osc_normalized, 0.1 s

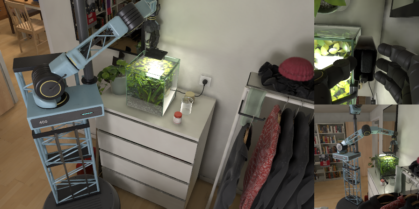R -399 690 363, 0 -1 -100, -71 70 0, 35, tips 0 -30 176, 30 28 178, 0 28 178, -30 28 178. Camera 1191 84 1159, -72 31 -62, 36 93 5

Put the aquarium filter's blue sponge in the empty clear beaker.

[0.000, 0.000, -0.012, 0.000, 0.000, 0.000, 0.53, 0.000, 0.000, 0.000, 0.000, 0.000, 0.000, 0.000, 0.000, 0.000, 0.000, 0.000, 0.000]
